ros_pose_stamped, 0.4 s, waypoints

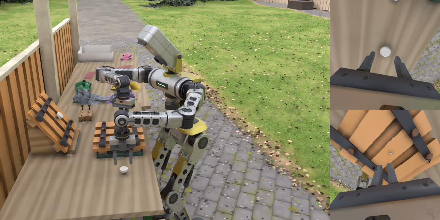R 373 12 129, 1 1 -100, 51 -86 0, 15. L 551 299 68, 0 0 -100, -88 48 0, 55. Base. Camera 1168 1409 818, -56 -74 -37, -80 61 1
right_pose: {position: {x: 0.3731, y: 0.0118, z: 0.1289}, orientation: {x: -0.964, y: -0.267, z: -0.003, w: 0.003}}
right_gripper: {position: 0.0147}
left_pose: {position: {x: 0.5513, y: 0.2986, z: 0.0679}, orientation: {x: -0.510, y: 0.860, z: -0.001, w: 0.001}}
left_gripper: {position: 0.0552}
base: {forward: 0.0000, left: 0.0000, turn_left: 0.000}

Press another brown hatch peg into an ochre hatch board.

right_pose: {position: {x: 0.3729, y: -0.1529, z: 0.1333}, orientation: {x: -0.964, y: -0.267, z: 0.000, w: 0.001}}
right_gripper: {position: 0.0360}
left_pose: {position: {x: 0.5513, y: 0.2986, z: 0.0678}, orientation: {x: -0.510, y: 0.860, z: -0.002, w: 0.000}}
